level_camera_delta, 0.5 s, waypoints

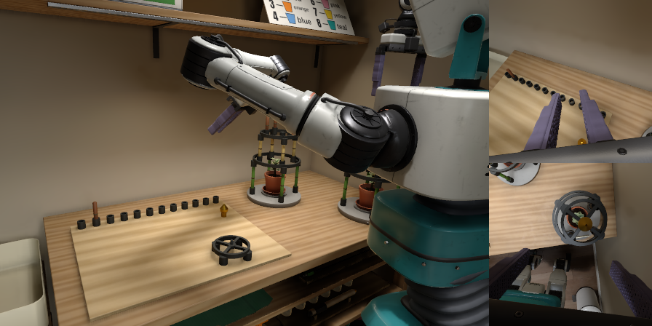R 466 52 1022, 0 100 0, 96 0 28, 128. L -79 184 995, -63 71 31, 44 0 90, 30. Base. Camera 483, 1 28 96, 100 -5 0

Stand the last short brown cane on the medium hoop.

R500500500500500500500 L332590439498478494500
